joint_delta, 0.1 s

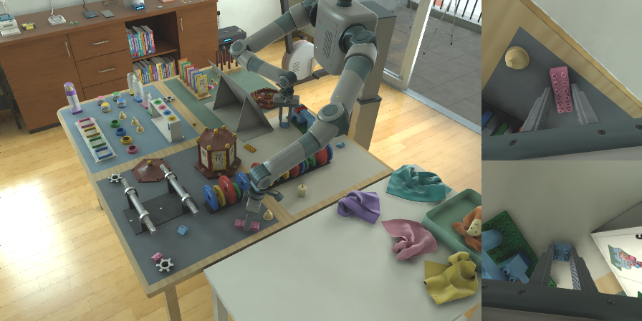R joints 62 13 -109 127 -127 88 57, 300 5 800, 0 0 -100, 89 -46 0, 31. L joints 69 50 -93 42 102 -59 -39, 696 608 802, 16 -8 -98, 46 89 0, 40. Torso joints 783. Base. Camera 1038 1637 2024, -22 -74 -64, -96 29 0

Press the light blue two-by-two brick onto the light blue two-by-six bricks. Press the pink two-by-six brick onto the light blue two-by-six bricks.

R502499503504503503502470 L500498502495501498496460 B500500500
